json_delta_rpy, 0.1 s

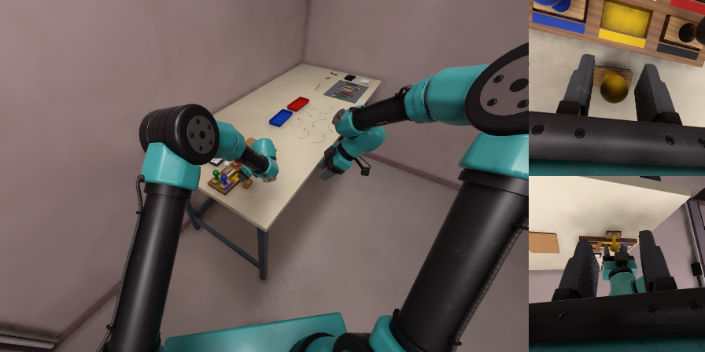R 554 -288 181, 14 47 -87, -96 27 0, 43. L 686 -4 65, 31 39 -87, 77 -63 -1, 43. Camera 50 -10 703, 69 -8 -72, -12 -99 0

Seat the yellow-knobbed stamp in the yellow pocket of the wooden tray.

{"left": {"position": {"x": 0.2, "y": 0.0, "z": -5.6}}}
